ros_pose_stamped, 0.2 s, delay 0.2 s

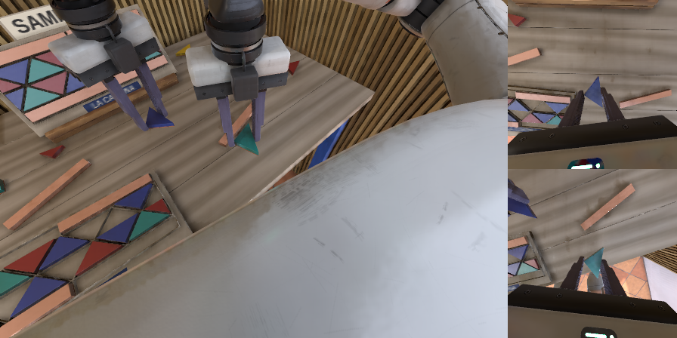R 360 -152 964, 0 0 -100, -28 -96 0, 41. L 508 -11 964, 0 0 -100, 36 -93 0, 41. Base. Camera 127 -35 1266, 44 -27 -86, -52 -86 0
right_pose: {position: {x: 0.3601, y: -0.1516, z: 0.9641}, orientation: {x: -0.990, y: 0.141, z: -0.002, w: 0.000}}
right_gripper: {position: 0.0406}
left_pose: {position: {x: 0.5078, y: -0.0111, z: 0.9636}, orientation: {x: -0.983, y: -0.184, z: 0.000, w: 0.001}}
left_gripper: {position: 0.0406}
base: {forward: 0.0000, left: 0.0000, turn_left: 0.000}

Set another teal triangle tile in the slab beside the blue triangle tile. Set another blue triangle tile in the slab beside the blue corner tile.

right_pose: {position: {x: 0.3601, y: -0.1516, z: 0.9693}, orientation: {x: -0.990, y: 0.141, z: -0.001, w: 0.000}}
right_gripper: {position: 0.0308}
left_pose: {position: {x: 0.5081, y: -0.0116, z: 0.9693}, orientation: {x: -0.983, y: -0.184, z: 0.000, w: 0.001}}
left_gripper: {position: 0.0307}
base: {forward: 0.0000, left: 0.0000, turn_left: 0.001}
